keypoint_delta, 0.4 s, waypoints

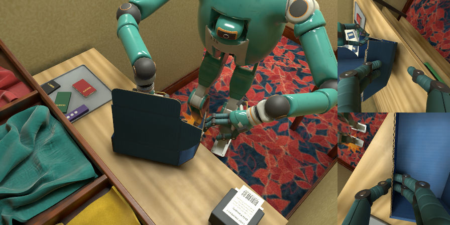R -64 841 672, -1 100 0, -13 0 -99, 0, tips 0 -9 145, 12 6 145, -12 4 146. L 174 799 567, -70 70 10, 70 71 -9, 57, tips 0 39 146, 12 -34 146, -12 -37 147. Base. Camera 1669, 2 77 63, 100 -2 0

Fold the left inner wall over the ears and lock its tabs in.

R504508499502500501502500501t500526485i500482491m500480489 L419485505534517496513527500t500500500i500492502m500499500 B500500500
